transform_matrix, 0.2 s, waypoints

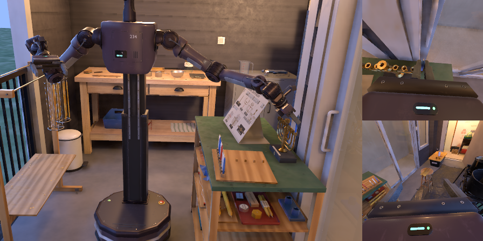R 493 -265 456, 77 54 -34, 58 -81 3, 110. L 383 868 243, -4 71 -70, 100 5 0, 8. Base. Camera 1841 309 725, -95 0 -33, -2 100 4
right matrix: 0.259 0.579 0.773 0.493 0.217 -0.815 0.538 -0.265 0.941 0.028 -0.337 0.456; gripper: 0.110
left matrix: -0.034 0.999 -0.037 0.383 0.702 0.050 0.711 0.868 0.712 -0.002 -0.703 0.243; gripper: 0.008
base: 0.000 0.000 0.000

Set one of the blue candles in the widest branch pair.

right matrix: 0.261 0.580 0.772 0.493 0.217 -0.815 0.538 -0.265 0.941 0.027 -0.338 0.456
left matrix: -0.034 0.999 -0.037 0.383 0.702 0.050 0.711 0.868 0.712 -0.002 -0.703 0.237; gripper: 0.007
